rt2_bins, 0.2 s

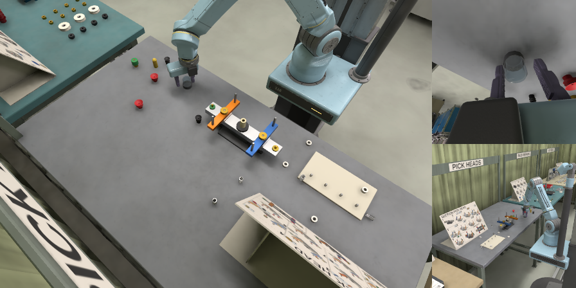R 449 -292 29, -1 0 -100, 87 -50 -1, 46. Base. Camera 951 228 775, -40 -31 -86, -63 78 1

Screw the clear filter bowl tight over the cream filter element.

0 128 128 128 128 128 128 233 128 128 128
